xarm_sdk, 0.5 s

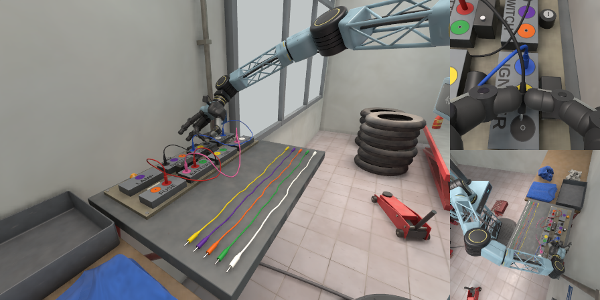R 871 -219 75, 16 73 -67, 98 -21 0, 2, tips 0 -15 158, 30 95 176, 0 9 161, -30 95 176. Base. Camera 416 526 378, 39 -84 -39, -91 -40 -5
arm.set_servo_cartesian([870.9, -219.3, 74.9, 179.7, -48.2, 78.3])
arm.set_gripper_position(9)
arm.move_thumb(0.0, -15.5, 158.5)
arm.move_index(30.3, 94.9, 176.2)
arm.move_middle(0.0, 9.4, 160.5)
arm.move_ring(-30.3, 94.8, 176.4)
base.move(0.0, 0.0, 0.0)

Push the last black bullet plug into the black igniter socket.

arm.set_servo_cartesian([870.1, -225.4, 66.9, 179.8, -48.2, 77.8])
arm.set_gripper_position(0)
arm.move_thumb(0.0, -3.5, 150.4)
arm.move_index(30.3, 94.5, 176.3)
arm.move_middle(0.0, -9.6, 147.5)
arm.move_ring(-30.3, 94.5, 176.6)
